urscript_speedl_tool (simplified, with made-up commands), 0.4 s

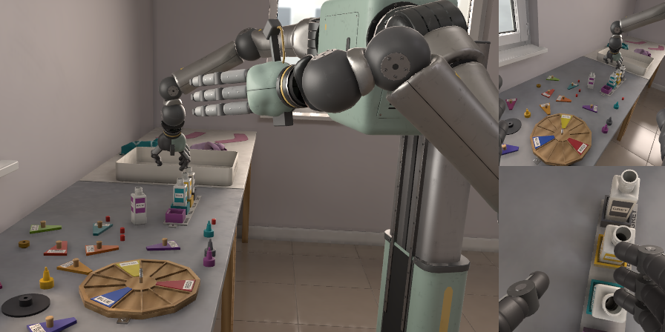R -255 406 1741, -11 80 59, 98 0 19, 55, tips 0 -38 145, 23 36 147, 0 35 146, -23 35 146. L -11 78 841, -50 16 85, 86 -4 51, 126, tips 0 76 145, 23 -74 147, 0 -74 147, -23 -74 147. Base. Camera 585, 1 23 97, 100 -4 0

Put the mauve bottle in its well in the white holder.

right: speedl(in_tool([-0.206, -0.146, -0.094, 0.26, 0.00, -0.36]), a=5)
right: rq_move(143)
right: set_thumb([0.000, 0.000, 0.000])
right: set_index([0.000, 0.000, 0.000])
right: set_middle([0.000, 0.000, 0.000])
right: set_ring([0.000, 0.000, 0.000])
left: speedl(in_tool([0.000, 0.001, -0.001, 0.00, 0.00, 0.00]), a=5)
left: rq_move(0)
left: set_thumb([0.000, 0.000, 0.000])
left: set_index([0.000, 0.000, 0.000])
left: set_middle([0.000, 0.000, 0.000])
left: set_ring([0.000, 0.000, 0.000])
set_base([0.000, 0.000, 0.000])
